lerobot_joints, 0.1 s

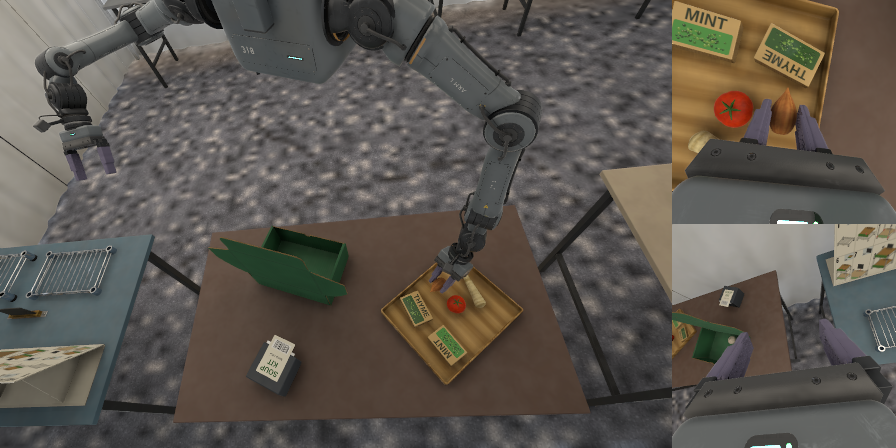R joints -26 65 34 110 -63 2 -110, 455 -454 489, 58 40 -71, 45 -89 -13, 94. L joints 5 64 -87 68 20 9 -115, 224 505 66, 46 -21 -87, -43 -90 -1, 36. Torso joints 750. Base. Camera 656 518 1107, -41 -34 -84, -44 89 -14
{"right_j1.pos": -26.3, "right_j2.pos": 64.9, "right_j3.pos": 33.6, "right_j4.pos": 110.1, "right_j5.pos": -62.7, "right_j6.pos": 2.5, "right_j7.pos": -110.4, "right_grip.pos": 100, "left_j1.pos": 4.9, "left_j2.pos": 64.2, "left_j3.pos": -87.1, "left_j4.pos": 67.6, "left_j5.pos": 19.8, "left_j6.pos": 9.3, "left_j7.pos": -114.9, "left_grip.pos": 38, "t1.pos": 749.9, "forward.pos": 0.0, "left.pos": 0.0, "turn_left.pos": 0.0}

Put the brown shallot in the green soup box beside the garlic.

{"right_j1.pos": -26.4, "right_j2.pos": 65.0, "right_j3.pos": 33.7, "right_j4.pos": 110.0, "right_j5.pos": -62.7, "right_j6.pos": 2.5, "right_j7.pos": -110.4, "right_grip.pos": 100, "left_j1.pos": 5.6, "left_j2.pos": 68.3, "left_j3.pos": -87.1, "left_j4.pos": 79.7, "left_j5.pos": 19.5, "left_j6.pos": 1.3, "left_j7.pos": -117.4, "left_grip.pos": 33, "t1.pos": 749.7, "forward.pos": 0.0, "left.pos": 0.0, "turn_left.pos": 0.0}
